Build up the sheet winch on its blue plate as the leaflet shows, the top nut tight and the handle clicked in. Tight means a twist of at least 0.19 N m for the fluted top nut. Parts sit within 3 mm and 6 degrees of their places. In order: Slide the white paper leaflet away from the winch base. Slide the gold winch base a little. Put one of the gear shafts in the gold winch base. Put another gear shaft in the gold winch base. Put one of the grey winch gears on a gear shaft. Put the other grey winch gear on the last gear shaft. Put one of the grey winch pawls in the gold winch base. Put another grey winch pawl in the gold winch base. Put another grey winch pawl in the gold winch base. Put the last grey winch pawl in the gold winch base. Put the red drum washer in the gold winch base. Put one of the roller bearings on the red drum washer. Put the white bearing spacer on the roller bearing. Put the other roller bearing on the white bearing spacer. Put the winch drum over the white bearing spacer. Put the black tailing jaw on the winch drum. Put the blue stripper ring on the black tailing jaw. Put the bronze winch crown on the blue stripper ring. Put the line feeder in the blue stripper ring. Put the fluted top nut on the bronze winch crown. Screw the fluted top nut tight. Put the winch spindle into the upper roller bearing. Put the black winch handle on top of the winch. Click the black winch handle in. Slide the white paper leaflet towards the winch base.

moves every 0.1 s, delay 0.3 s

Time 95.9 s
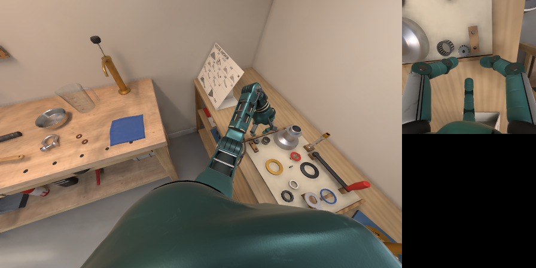C556 R573645355512599493407514533045t500470653i527515652m473515653e523613308

R500525500e500524499
R500519500e500522501
R499510500e500515501
hold
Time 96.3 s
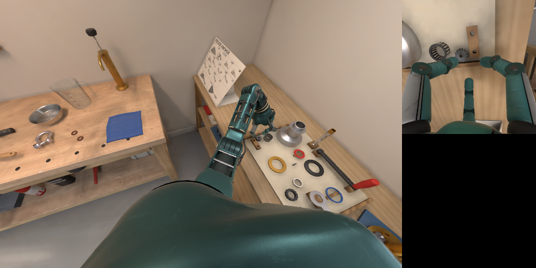C556 R574647354512599493407514533045t500470653i527515652m473515653e523613308

R500499500
hold
hold
R504497500497498501500t500499500i501500500m499500500
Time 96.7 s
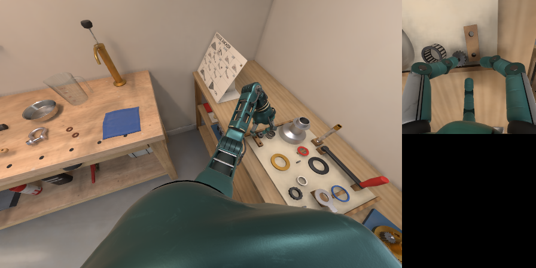C556 R573645354512599493407514533045t500470653i527515652m473515653e523611308

R507494500493496501500t500498500i502501500m498501500
R512489500490494501500
R514488499488493502500
R513489498488493502500
